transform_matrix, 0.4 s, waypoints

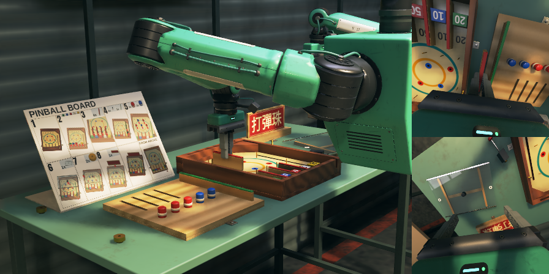R 557 -506 248, 0 0 -100, 29 96 0, 110. L 503 79 93, 0 1 -100, 2 100 1, 7. Base. Camera -506 1270 519, 66 -72 -23, -74 -67 -2
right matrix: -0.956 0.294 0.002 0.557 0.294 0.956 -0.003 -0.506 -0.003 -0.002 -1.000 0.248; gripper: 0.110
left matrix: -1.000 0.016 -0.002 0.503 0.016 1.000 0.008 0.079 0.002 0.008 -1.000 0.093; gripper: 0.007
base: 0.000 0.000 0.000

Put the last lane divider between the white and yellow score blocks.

left matrix: -1.000 0.016 -0.004 0.450 0.016 1.000 0.002 -0.066 0.004 0.002 -1.000 0.094; gripper: 0.000
